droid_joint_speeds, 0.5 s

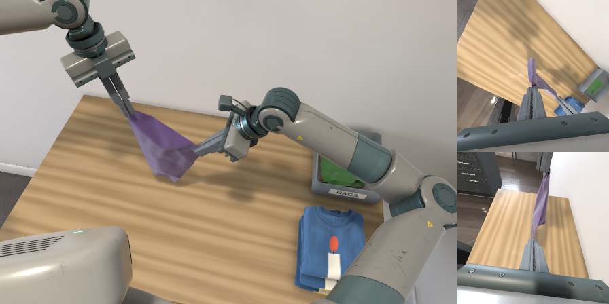R joints 79 34 -69 118 -87 68 -9, 522 26 273, 2 64 -77, 100 0 3, 2. L joints 123 48 -103 113 120 -83 111, 516 200 374, 0 -21 -98, 74 -65 13, 2. Torso joints 718. Base. Camera 55 -149 961, 57 13 -81, 26 -97 2

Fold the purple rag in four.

[0.24, -0.12, -0.09, -0.15, 0.15, 0.38, -0.02, 1.00, -0.08, 0.07, -0.03, 0.11, -0.07, 0.18, 0.21, 0.96, 0.000, 0.000, 0.000, 0.000]
